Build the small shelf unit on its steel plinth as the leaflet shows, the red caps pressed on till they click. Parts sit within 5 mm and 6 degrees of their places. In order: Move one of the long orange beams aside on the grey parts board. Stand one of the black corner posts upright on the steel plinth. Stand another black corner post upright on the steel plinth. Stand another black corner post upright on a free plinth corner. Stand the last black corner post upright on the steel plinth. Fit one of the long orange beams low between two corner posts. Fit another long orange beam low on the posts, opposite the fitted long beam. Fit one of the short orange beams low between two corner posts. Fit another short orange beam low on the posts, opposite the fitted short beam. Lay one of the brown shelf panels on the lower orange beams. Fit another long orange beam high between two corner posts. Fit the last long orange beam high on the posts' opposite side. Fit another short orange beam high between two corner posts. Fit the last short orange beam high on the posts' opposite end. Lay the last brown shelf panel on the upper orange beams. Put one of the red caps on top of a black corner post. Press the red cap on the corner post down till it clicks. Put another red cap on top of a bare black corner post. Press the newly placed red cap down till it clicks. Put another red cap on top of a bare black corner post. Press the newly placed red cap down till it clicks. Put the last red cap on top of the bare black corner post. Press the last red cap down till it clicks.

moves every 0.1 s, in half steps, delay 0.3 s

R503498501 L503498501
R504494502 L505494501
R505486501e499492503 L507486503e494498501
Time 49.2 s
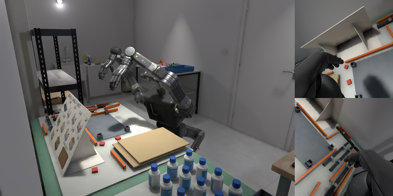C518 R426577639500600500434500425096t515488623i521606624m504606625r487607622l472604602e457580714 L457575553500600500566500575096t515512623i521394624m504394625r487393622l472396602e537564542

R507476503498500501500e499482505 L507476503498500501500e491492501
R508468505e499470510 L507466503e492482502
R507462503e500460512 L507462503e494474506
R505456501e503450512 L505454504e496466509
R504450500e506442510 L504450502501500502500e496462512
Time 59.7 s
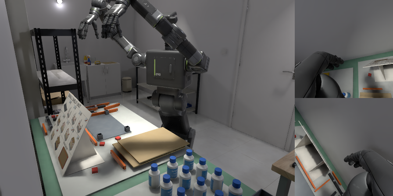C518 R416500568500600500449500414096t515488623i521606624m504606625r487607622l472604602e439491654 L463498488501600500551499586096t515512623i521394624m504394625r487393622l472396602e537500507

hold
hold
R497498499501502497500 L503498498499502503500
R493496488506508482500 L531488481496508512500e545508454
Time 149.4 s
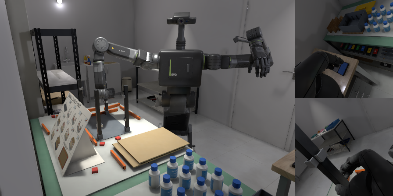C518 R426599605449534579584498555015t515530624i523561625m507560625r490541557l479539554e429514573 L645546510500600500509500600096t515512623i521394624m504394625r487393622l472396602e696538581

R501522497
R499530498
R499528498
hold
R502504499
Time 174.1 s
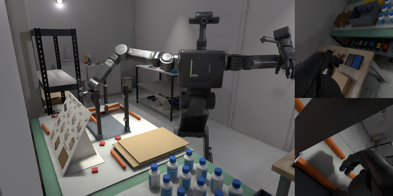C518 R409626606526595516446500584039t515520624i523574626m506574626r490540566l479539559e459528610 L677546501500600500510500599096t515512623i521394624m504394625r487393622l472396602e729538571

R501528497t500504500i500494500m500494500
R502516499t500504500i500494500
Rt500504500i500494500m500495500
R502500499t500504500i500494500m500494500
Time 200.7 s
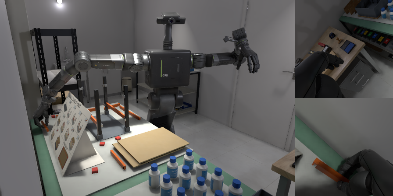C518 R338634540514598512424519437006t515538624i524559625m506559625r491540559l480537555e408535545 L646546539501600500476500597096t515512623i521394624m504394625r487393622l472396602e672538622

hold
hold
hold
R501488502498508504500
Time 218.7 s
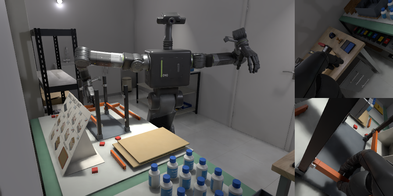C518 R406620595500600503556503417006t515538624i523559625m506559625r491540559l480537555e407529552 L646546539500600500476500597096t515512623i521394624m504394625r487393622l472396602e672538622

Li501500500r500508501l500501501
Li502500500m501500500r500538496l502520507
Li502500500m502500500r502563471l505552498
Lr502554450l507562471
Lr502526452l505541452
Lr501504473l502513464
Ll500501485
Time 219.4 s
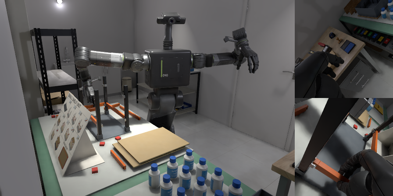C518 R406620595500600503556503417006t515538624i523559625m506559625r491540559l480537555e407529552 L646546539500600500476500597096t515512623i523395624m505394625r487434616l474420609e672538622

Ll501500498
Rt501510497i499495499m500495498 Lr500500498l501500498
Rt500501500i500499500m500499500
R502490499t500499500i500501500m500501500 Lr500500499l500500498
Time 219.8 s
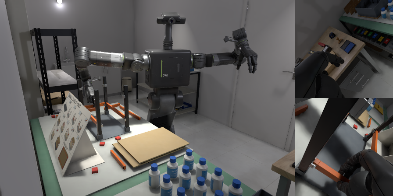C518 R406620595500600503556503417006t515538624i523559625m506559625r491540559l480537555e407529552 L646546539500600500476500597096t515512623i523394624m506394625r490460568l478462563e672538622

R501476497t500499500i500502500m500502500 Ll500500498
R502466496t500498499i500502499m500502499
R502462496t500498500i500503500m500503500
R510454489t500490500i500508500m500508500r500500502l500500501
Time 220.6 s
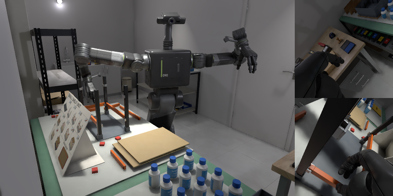C518 R407611594500600503556503417020t515530625i524566625m506566625r491540560l479537555e408523550 L646546539500600500476500597096t515512623i523394624m506394625r490460566l479462560e672538622

R573448423l500501501
R568454427498500497500r500500502
R554462439496500493500
R539466453491502485500r499500502
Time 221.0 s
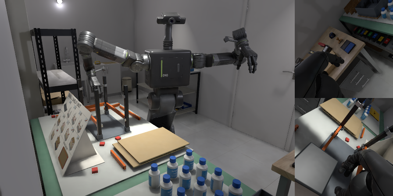C518 R419598582499600503556503417028t515525624i524568625m506569625r491540563l479538559e417507541 L646546539501600500476500597096t515512623i523394624m506394625r490460566l479462560e672538622

R527468463484502473500
R522468466479502461500r500501501
R522464463476500456500
R529460455477498453500
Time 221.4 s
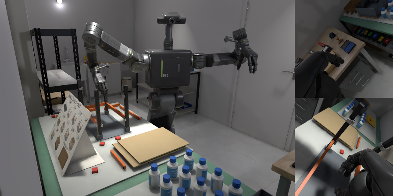C518 R430590571506600499555496417029t515525624i524568625m506569625r490539565l479539559e428496534 L646546539500600500476500597096t515512623i523394624m506394625r490460566l479462560e672538622

R534458447480494451500e495492519
R538454440483492449500e502480527
R538452435486490450500e506466541
R541452429491486450500e509462546
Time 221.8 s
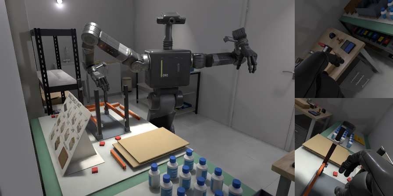C518 R436582562536592484550467420029t515525624i524568625m506569625r490540566l479539559e426496537 L646546539500600500476500597096t515512623i523394624m506394625r490460566l479462560e672538622

R546450421496480451500e511464545
R548450413502476452500e510468543
R549452407507476458500e503476547
R550456405515474463500e494486548
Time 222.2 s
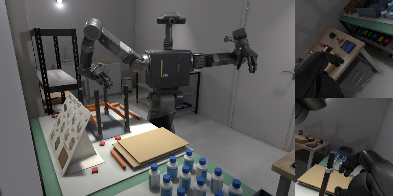C518 R444574551563575481542446427029t515525624i524568625m506569625r490540566l479539559e427490544 L646546539500600500476500597096t515512623i523394624m506394625r490460566l479462560e672538622

R551456402518470468500e484502543
R550460397524468474500e473520533
R550466393529468478500e470532504
R549470391533466485500
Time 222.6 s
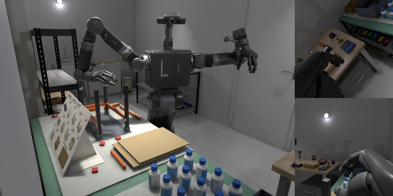C518 R454563534585553498537438431029t515525624i524568625m506569625r490540566l479539559e428485553 L646546539500600500476500597096t515512623i523394624m506394625r490460566l479462560e672538622

R545476393535466493500
R543484397539466500500
R540490404540466504500e516532414
R532494413536468513500
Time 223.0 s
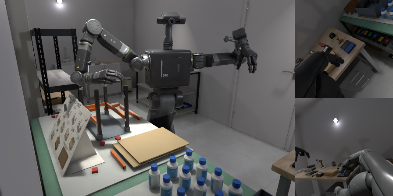C518 R464555515589536529545445430029t515525624i524568625m506569625r490540566l479539559e424490553 L646546539500600500476500597096t515512623i523394624m506394625r490460566l479462560e672538622

R526498419532468523500e534524417
R512494439521474532500e531508446
R494484466508482540500e522486487
R480472494489494544500e503466536
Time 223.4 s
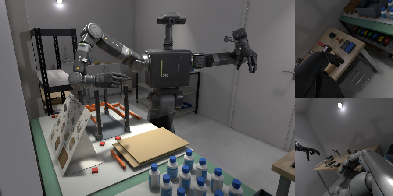C518 R472552495574528562567469433029t515525624i524568625m506569625r490540566l479539559e426496536 L646546539500600500476500597096t515512623i523394624m506394625r490460566l479462560e672538622

R476468514473504540500e486456574
R477470523461512533500e485452591
R480476526454516525500e480460603
R486482520454518521500e478474607
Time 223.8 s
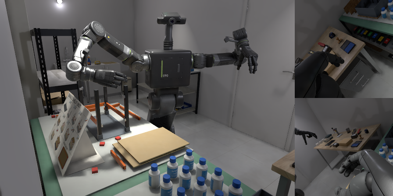C518 R470549489557545569579490440029t515525624i524568625m506569625r490540566l479539559e431495532 L646546538500600500476500597096t515512623i523394624m506394625r490460566l479462560e672538622

R491486517454520516500e479484608
R494490513453522512500e476500608
R496492512451522508500e476510608
R497496507462516507500e485510579
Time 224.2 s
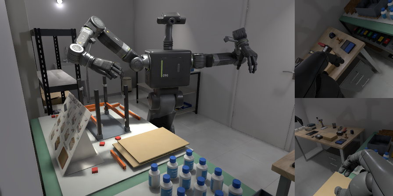C518 R466546493554572544574485435029t515525624i524568625m506569625r490540566l479539559e427487552 L646546539500600500476500597096t515512623i523394624m506394625r490460566l479462560e672538622

R499498503480510505500
hold
R503500493500500500500
hold
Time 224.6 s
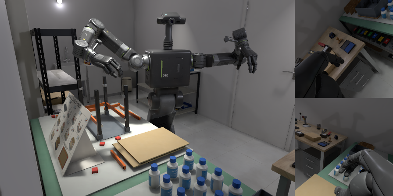C518 R465545494553584514567469432029t515525624i524568625m506569625r490540566l479539559e422488572 L646546539500600500476500597096t515512623i523394624m506394625r490460566l479462560e672538622

R501498497
B500500496
R500498500 B500500489
B500500480
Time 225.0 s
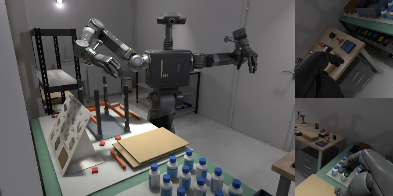C518 R466545494553584513566469432029t515525624i524568625m506569625r490540566l479539559e422488573 L646546539500600500476500597096t515512623i523394624m506394625r490460566l479462560e672538622

B500500472
B500500463
B500500455
B500500448
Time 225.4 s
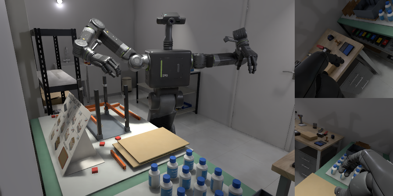C518 R462545497553584511564469430029t515525624i524568625m506569625r490540566l479539559e422488577 L644546535500600500480500598096t515512623i523394624m506394625r490460566l479462560e673538618

B500501442
B500501435
B500500430
B500500425
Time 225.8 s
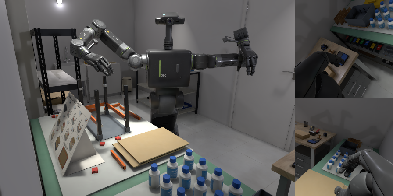C518 R450545508554584504554469422029t515525624i524568625m506569625r490540566l479539559e422488591 L636546521500600500493500600096t515512623i523394624m506394625r490460566l479462560e675538602

B500500420
B500501416
B500500414
B500501414
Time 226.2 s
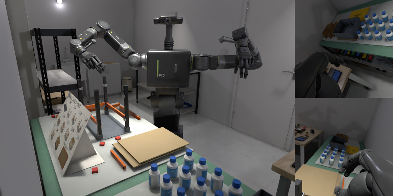C518 R436545527554584493537469413029t515525624i524568625m506569625r490540566l479539559e424488614 L621546503500600500514500599096t515512623i523394624m506394625r490460566l479462560e676538575

B500500412
B500501412
B500500414
B500501416
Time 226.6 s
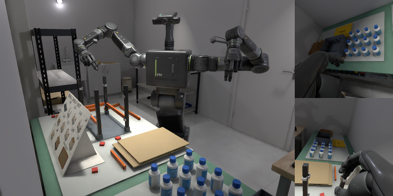C518 R424545554550584480514468406029t515525624i524568625m506569625r490540566l479539559e434488641 L597546486500600500537500593096t515512623i523394624m506394625r490460566l479462560e668538542

B500500416
B500500421
B500500425
B500501429
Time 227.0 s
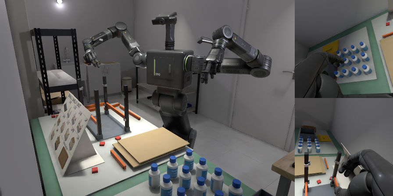C518 R420545583544584468491468406029t515525624i524568625m506569625r490540566l479539559e450488665 L570546474500600500559500581096t515512623i523394624m506394625r490460566l479462560e653538512

B500501435
B500500440
B500500448
B500500456
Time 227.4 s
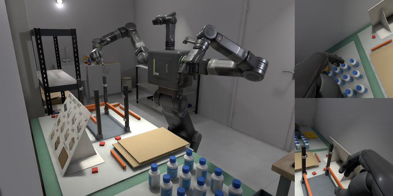C518 R421545608536584459471468410029t515525624i524568625m506569625r490540566l479539559e469488682 L546546470500600500575500566096t515512623i523394624m506394625r490460566l479462560e634538489

B500500463
B500500471
B500500479
B500500488
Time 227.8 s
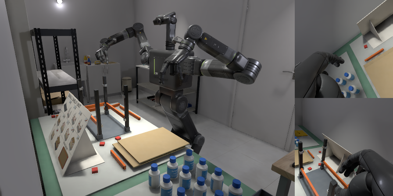C518 R425545625530584455459468415029t515525624i524568625m506569625r490540566l479539559e484488692 L529546470500600500583500555096t515512623i523394624m506394625r490460566l479462560e617538475

hold
hold
hold
L465522496503498489500t500496501i501507501m500504500
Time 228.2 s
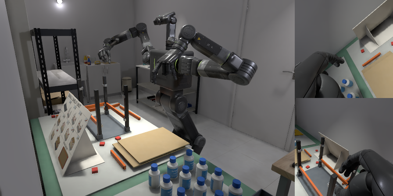C518 R428545631527584453454468417029t515525624i524568625m506569625r490540566l479539559e491488695 L522546471500600500586500550096t515512623i523394624m506394625r490460566l479462560e610538470

L431546490505496481500t500490501i501513501m500510500
L410570486503496477500t500489501i500514501m500512500
L415578483498496480500t500487500i500512500m500512500
L422582484493498485500t500488500i500511500m500512500
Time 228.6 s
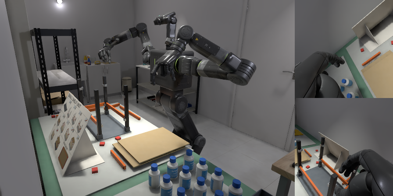C518 R428545631527584453454468417029t515525624i524568625m506569625r490540566l479539559e491488695 L519549471504600501586496551096t515510624i524399625m506396625r490460566l479462560e607538469

L430582484491500489500t500487500i500511500m500512500
L433584482490500492500t500487500i500511500m500512500
L433586482490500492500t500488500i500512500m500512500
L434588479489500493500t500490500i500512500m500512500e439526492
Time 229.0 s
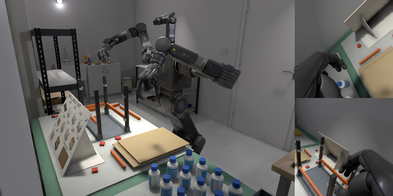C518 R427545631528584453454469417029t515525624i524568625m506569625r490540566l479539559e491488695 L503565467517599500583486553065t515494624i524416626m506412625r490460566l479462560e588541460

L434590479490502495500t500491500i500506500m500512500
L438590479489502497500t500492500i500505500m500505500
L439592481489502497500t500497500m500504500
L442590481488500500500t500497500
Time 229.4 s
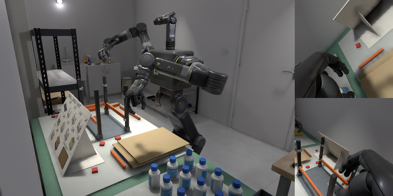C518 R427545631527584453454469417029t515525624i524568625m506569625r490540566l479539559e491488695 L491580464523597494583484554039t515481624i524429626m506425625r490460566l479462560e574546458

L443590483490500503500t500495499i499504499m500505499r500500499l500499499
L445592486492502507500t500499500i500501500m501501500r500501500
L446596488492502510500t500499500r500500501e467538511
L454596490494500518500m500499500r500500501
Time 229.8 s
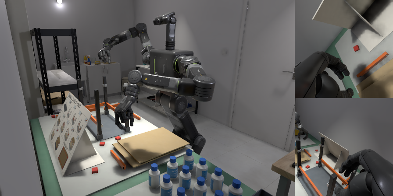C518 R427545631527584453454469417029t515525624i524568625m506569625r490540566l479539559e491488695 L478601460525596487583486555026t515474624i524433626m506433625r490460566l479461560e563554458

L464592494498500524500i500499500
L482560497500500519500
L493524497
hold
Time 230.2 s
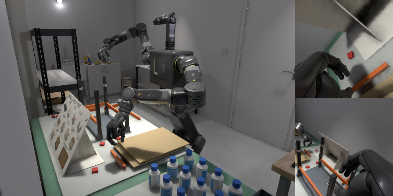C518 R427545631527584453454469417029t515525624i524568625m506569625r490540566l479539559e491488695 L467620458518597483584494554024t515473624i524434626m506434625r490460566l478461559e556562460

hold
hold
hold
hold
L499500498
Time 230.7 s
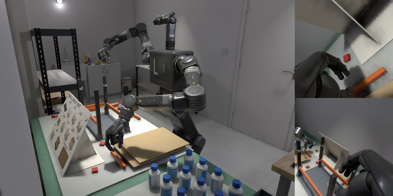C518 R427545631527584453454469417029t515525624i524568625m506569625r490540566l479539559e491488695 L465626457512598482584500554024t515473624i524434626m506434625r490460566l479461559e557566462

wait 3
L500514500
L502528499
L503538501500502500500
L503536501
